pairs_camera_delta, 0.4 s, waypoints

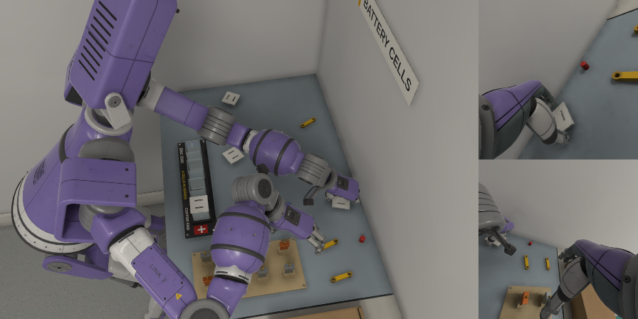R 139 188 1088, 4 58 82, 96 21 -19, 96, tips 15 -12 123, 21 106 124, 4 106 125, -13 107 122. L 307 123 1327, 8 37 93, -98 -12 14, 33, tips 14 -14 124, 15 -79 126, 6 -44 74, -10 -40 66. Base. Camera 1179, -4 -58 -82

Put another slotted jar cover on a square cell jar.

R: position x=+0 y=+0 z=+0 | L: position x=+0 y=-3 z=-3 rotation rx=+0.0 ry=-0.1 rz=+0.0 grip=-18 thumb thumb_x=+2 thumb_y=-17 thumb_z=-2 index index_x=+2 index_y=+17 index_z=-3 middle middle_x=+0 middle_y=+0 middle_z=-3 ring ring_x=+0 ring_y=+0 ring_z=-3
